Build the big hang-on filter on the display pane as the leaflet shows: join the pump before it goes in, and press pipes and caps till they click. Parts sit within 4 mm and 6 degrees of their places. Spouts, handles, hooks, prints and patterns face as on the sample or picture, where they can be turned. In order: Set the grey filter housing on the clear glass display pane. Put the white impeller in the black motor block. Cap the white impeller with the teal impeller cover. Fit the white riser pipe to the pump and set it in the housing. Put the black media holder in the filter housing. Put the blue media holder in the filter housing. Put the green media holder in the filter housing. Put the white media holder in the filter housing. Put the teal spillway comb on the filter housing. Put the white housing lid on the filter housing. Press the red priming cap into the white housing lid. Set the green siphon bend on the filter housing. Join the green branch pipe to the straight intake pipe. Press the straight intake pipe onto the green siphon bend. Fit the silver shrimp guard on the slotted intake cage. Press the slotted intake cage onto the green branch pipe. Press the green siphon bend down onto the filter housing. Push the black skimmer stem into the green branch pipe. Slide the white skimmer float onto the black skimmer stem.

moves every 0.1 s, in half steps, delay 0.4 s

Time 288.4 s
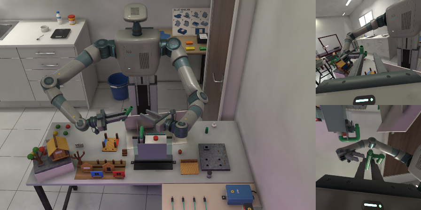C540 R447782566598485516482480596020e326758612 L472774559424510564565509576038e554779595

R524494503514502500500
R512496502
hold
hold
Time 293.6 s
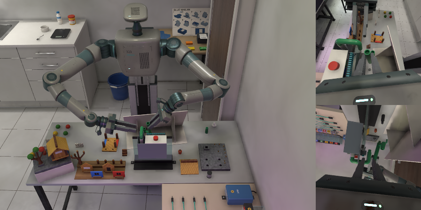C540 R459803557595530502498499600028e334745603 L478809567438578499481487597019e591769614

L482546486488478512500e495548524
L465550477492486510500e474548501
L449546473494492506500
L443536469
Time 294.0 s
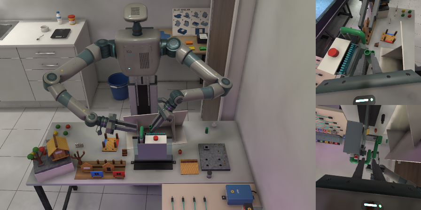C540 R460803557595530502498499600028e334745603 L481816566441577476458497591019e596773622

L447522471498498500500
L457508477
L468500485
L480496492
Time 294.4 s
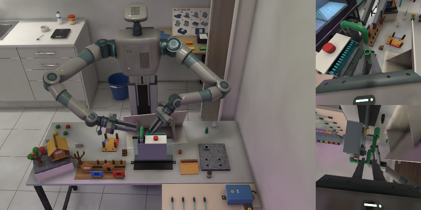C540 R460803557595530502498499600028e334745603 L477824563439572466450499586019e594781624

L488496496
hold
hold
hold
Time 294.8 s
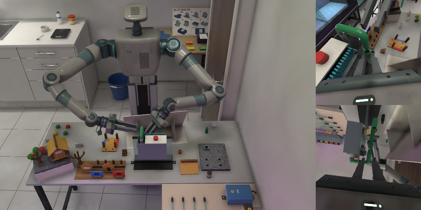C540 R460803557595530502498499600028e334745603 L469827558440572465449499586019e586785619

hold
hold
hold
hold
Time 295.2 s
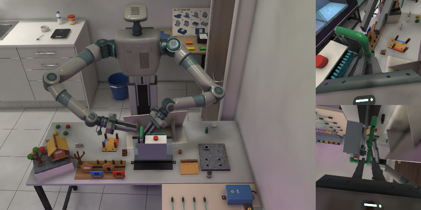C540 R460803557595530502498499600028e334745603 L468826558440572465449499586019e585785618

R506502502500500502500 L500494504
R514504504 L502490506
R528510505500502502500 L502490504498502502500
R540514505
R546514503
R546512503 L500498502500500500500
R536508503
R524506503
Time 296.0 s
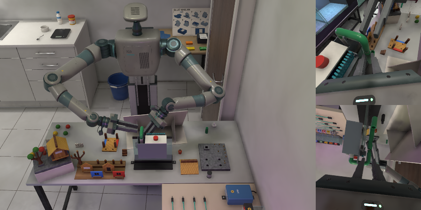C540 R462804558595531502499498600028e335745602 L468825558439571465449499586019e585785618

R514504502
L500498504
hold
hold
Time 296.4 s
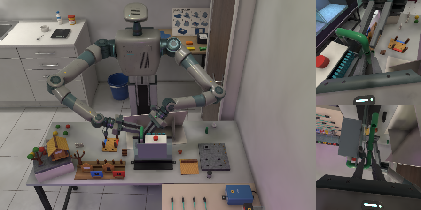C540 R469806558595531501499498600028e340748599 L468825558439571465449499586019e586785618

R500498502500500500472
hold
hold
hold
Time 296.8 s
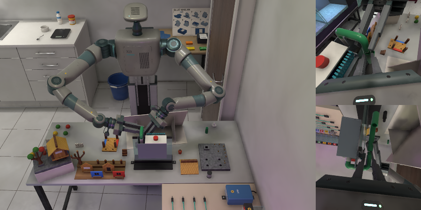C540 R470807558595531501499498600028e341749598 L468825558439571465449499586019e586785618

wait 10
L498498502
hold
hold
hold
L500492500
L500486500
L500480500
L500478502
L500480502
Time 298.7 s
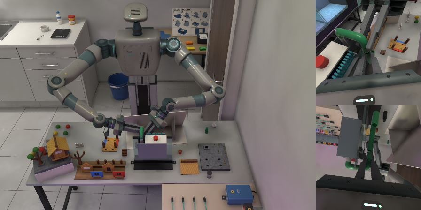C540 R470807558595531501499498600018e341749598 L468825558439571465449499586019e585785618

L500480502
hold
hold
hold
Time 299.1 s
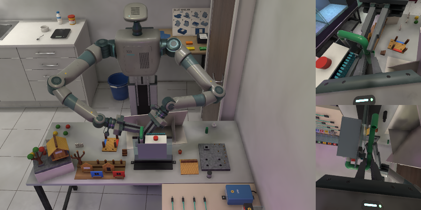C540 R470807558595531501499498600018e341749598 L468823558439571465449500586019e585784618

hold
hold
L498494502
L498492502
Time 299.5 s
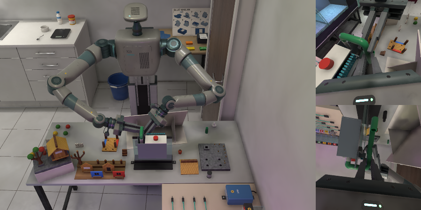C540 R470807558595531501499498600018e341749598 L468821558439571465449499586019e586783617

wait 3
R502512504 L500484502
R502522504 L500472502
R500534504 L500462502
R498542504 L496452500e504476488
R498544504 L494452500
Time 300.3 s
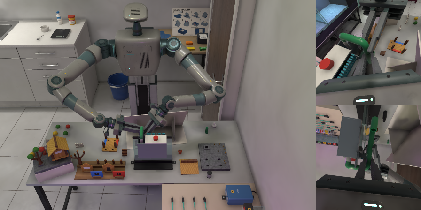C540 R470806558595531501499498600018e341749598 L468821558440572465449499586019e585783617

L494454500
R500532504 L494466500
R500518504 L494480500
R502510504 L494490500
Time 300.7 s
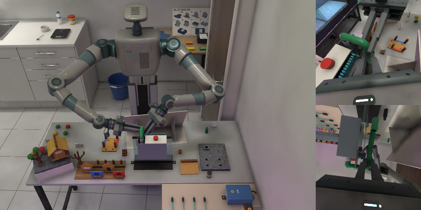C540 R470806558596527502499498600018e341752599 L469821558442574466449499586019e585781615

R502502504 L496498500
R502500504 L498500502
R502498504500500504500
hold
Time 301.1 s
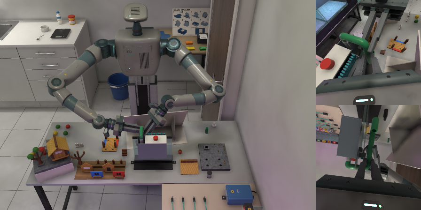C540 R470807558596528502499499600018e341752599 L468821558441573466449499586019e585781615

hold
hold
L500498502
L498494502498500498510
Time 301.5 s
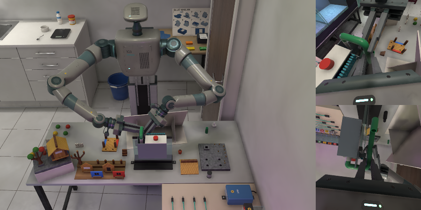C540 R470807557595531501499499600018e341749598 L468821558439571465449499586019e586783617

R502500504 L498494500498500498505
L500496500
L508494504
L514486510
L526472519
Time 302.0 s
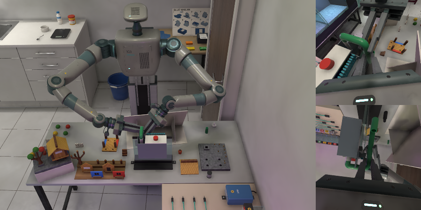C540 R470807558595531501499499600018e341749598 L468821558439571465449499586029e586783617

L537456527502498500500
L551442537504496498500
R500498502500500500510 L563430542506494496536
L579426538510488492500
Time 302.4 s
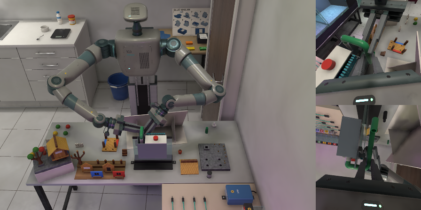C540 R470807558595531501499499600018e341749598 L468819558439571464449500586024e586782617

R498498502 L591428528514484488500e553424521
R492496502 L606440507518480486500
R484492502 L618454485520478484500
R470488503 L627468465520478484500
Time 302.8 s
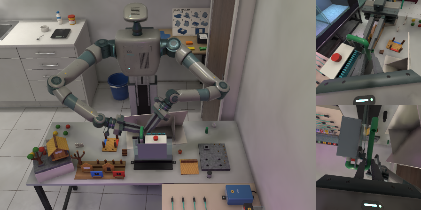C540 R470807558595531501499499600028e341749598 L477810563441573464447499585048e595774621

R460482505 L633478451520478484500
R450472515 L633488443520476484500
R443462527 L631500441520476482500
R447456539 L623520441520476482500
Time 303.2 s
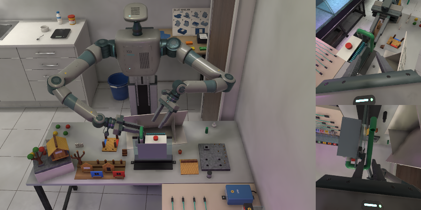C540 R469806558595531501499499600028e340748599 L494801564451580466438495578060e603762625

R455456545 L615540443520476482500
R469460541 L605566445520476482500e490500486
R481470536 L599586444520476482500
R489480524 L593600444520476482500
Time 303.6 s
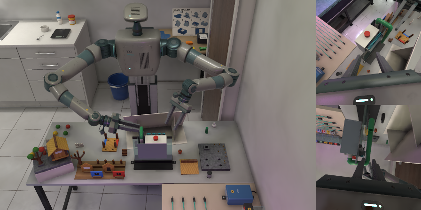C540 R461802560595532501499499600028e332744604 L516800554462587470428492569060e606757628

L591606444518476482500
L591608446518476482500
L589608446518476482500
L589606446518476482500
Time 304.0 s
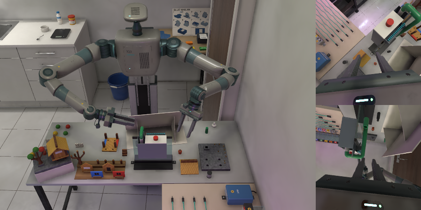C540 R457797566595531501499499600028e328740608 L531808546472593475420491559060e605757627

L589606448518476482500
L589606448518476482500
L585604450518478482500
L575596454516480484500
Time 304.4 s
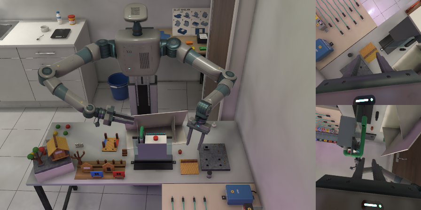C540 R456796567595532501499499600028e327739609 L548828536484598485412493546060e599763620

L563586462512484486500
L547568473508488490500
L528552485504492492500
L514534494
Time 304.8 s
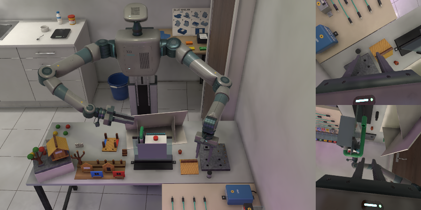C540 R456796567595532501499499600028e327739609 L560843528493600493406495535060e591766614

L504522498
hold
hold
hold
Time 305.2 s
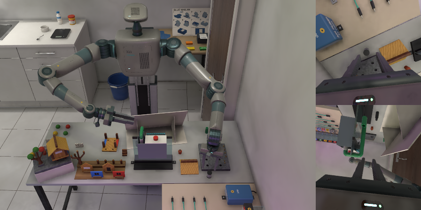C540 R456796567595532501499499600028e327739609 L569855523498600500404498527060e581770606

hold
hold
hold
hold
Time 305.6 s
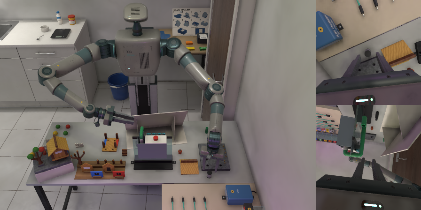C540 R456796567595531501499499600028e327739609 L570858522500600500404500527060e579771606

hold
hold
L500498504
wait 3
R492490504e500486498 L500508502
R482480506e496480504 L502520500
R468466507e482472518 L502534500
R458456509 L500540500
R458456511 L500536502
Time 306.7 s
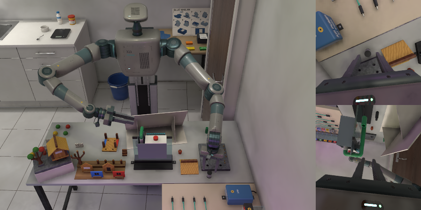C540 R456796567595531501499499600028e327739609 L570858522500600500404500527060e579771606

R466462511 L500526502500500498500
R480474508
L500506502
hold
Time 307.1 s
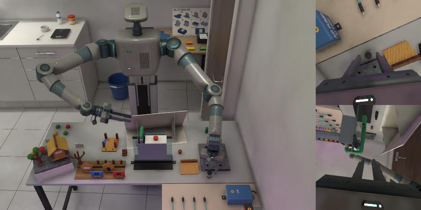C540 R450790568595531501499499600028e323733613 L570864522500600500404500527060e576774605

hold
hold
L500496504500500500460
L500496504500500500460
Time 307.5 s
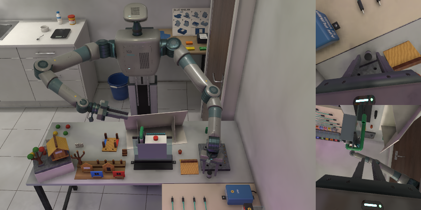C540 R448787568595531501499499600028e321731615 L570866522500600500404500527060e575775604

L500496502500500500460
L500498502500500500470
hold
hold
L500492504
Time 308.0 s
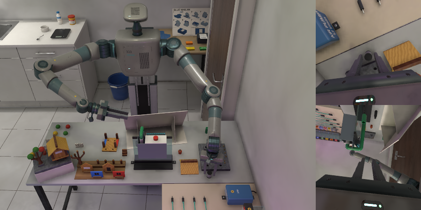C540 R448787568595531501499499600028e321731615 L570867522500600500404500527030e575775604

L500484504
L498470504
L492452502
L480436502
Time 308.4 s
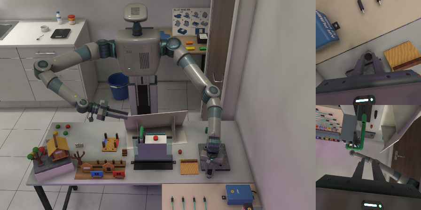C540 R448787568595531501499499600028e321731615 L570867522500600500404500527028e574775604

L462422503
L440414503
L418408502
L404412504
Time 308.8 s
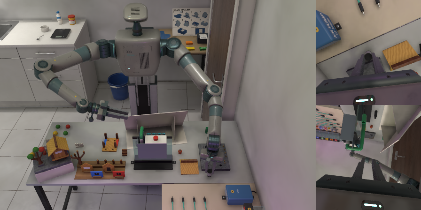C540 R448787568595531501499499600028e321731615 L570862522500600500404500527028e576774604

L402416504
L416430504
L434446502
L458464503
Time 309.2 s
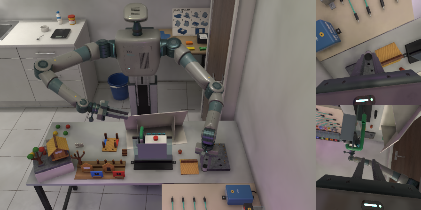C540 R448787568595531501499499600028e321731615 L558847521501600500404501527028e579767604

hold
hold
hold
hold
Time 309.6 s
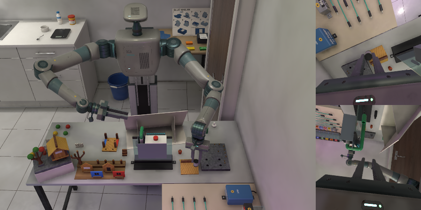C540 R448787568595531501499499600028e321731615 L547838522501600500404501527028e577764602

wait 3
B498499503
B491494513
R500498504 B481487528
R498496508500500500500 B472480543
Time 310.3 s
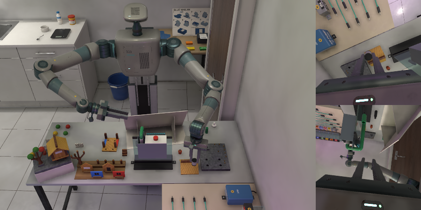C540 R448787568595531501499499600028e321731615 L545836522500600500404500527028e577763601

B464474555
B458470563
R497498504 B454467570
B453465573
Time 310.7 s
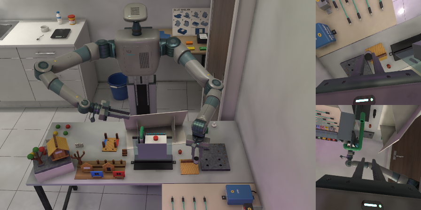C540 R451787571595532505495498600028e322731613 L550837528500600501403500523028e578763610

B453465574
B455467570
B459470563
B465474554
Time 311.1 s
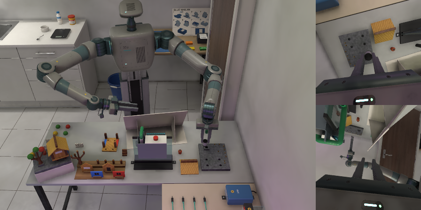C540 R462787590592532522477499597028e328731606 L568836566500600500400500505028e581763650

B473481542
B482488528
B492494513
hold
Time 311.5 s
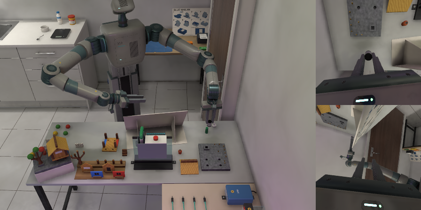C540 R471787614585532543455499590028e338731599 L580836614500600500402500482028e572763703

L500500500
hold
hold
hold
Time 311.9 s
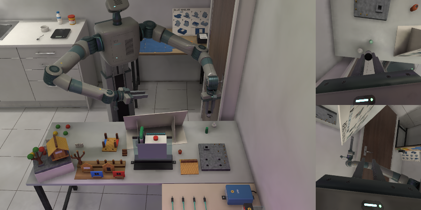C540 R473787621582531549449499586028e341731598 L581836629500600500403500475028e569763713

hold
hold
hold
hold
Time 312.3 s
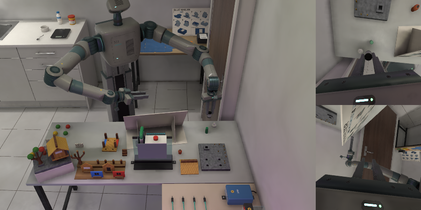C540 R474787620582531549449498586028e341731597 L581837629500600501403500475028e569763713

hold
hold
L496506495
L492516486
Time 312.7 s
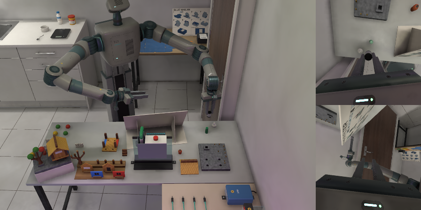C540 R473787621582531548449498586028e341731598 L581837629500600500403500475028e569763713

L488534469
L486546458
L484556453498500499500
L483556455
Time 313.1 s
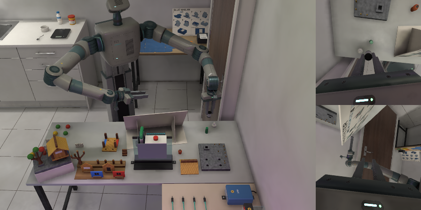C540 R473787621582531548449498586028e341731598 L581837628500600500403500475028e569763713

L486548466
L491538480
L495524492
L498514499
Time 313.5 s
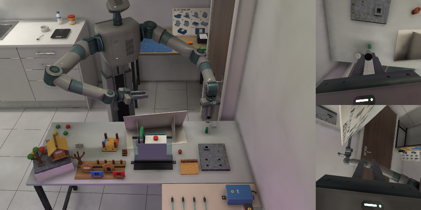C540 R473787621582531548449498586028e341731598 L579845622500600501403500475028e564766706

hold
hold
hold
hold
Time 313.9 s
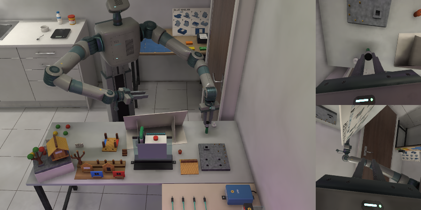C540 R473787621582531548449498586028e341731598 L578851618500600500403500475028e560769701

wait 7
L501500503
L503502502
L503504502
L502508501
L499514502
L498520503
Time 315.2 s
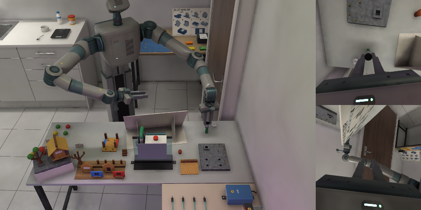C540 R473787621582531548449498586028e341731598 L578852618500600500403500475028e559770701

L498526503
L500528504
L500530504
L501530503
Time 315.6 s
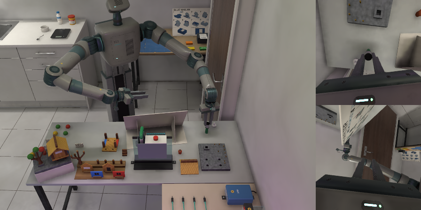C540 R473787621582531548449498586028e341731598 L578853618500600500403500475028e559770700

L499526502
L499520502
L498512503
L498506503
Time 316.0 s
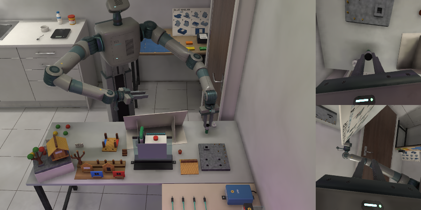C540 R473787621582531548449498586028e341731598 L578858618500600500403500475028e557772699

hold
hold
hold
hold
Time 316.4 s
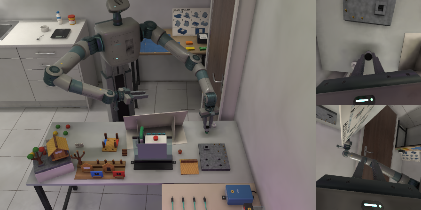C540 R473787621582531548449498586028e341731598 L578862618500600500403500475028e556774698

hold
L499500502
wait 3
L498510503
L498518503
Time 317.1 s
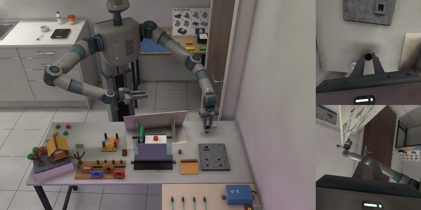C540 R473787621582531548449498586028e341731598 L578862618500600500403500475028e556774698

L498526503
L498534503
L498536503
L499534506
L497522505
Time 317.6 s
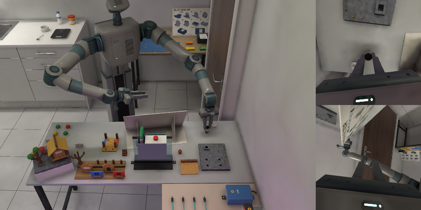C540 R473787621582531548449499586028e341731598 L578862618501600500403501475028e555774698

L497510505
L497504505
L497500505
L497498505
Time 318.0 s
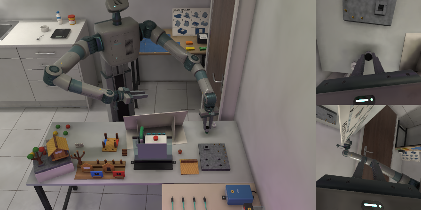C540 R473787621582531548449499586028e341731597 L578863618501600499403501475028e554775697

hold
hold
hold
hold
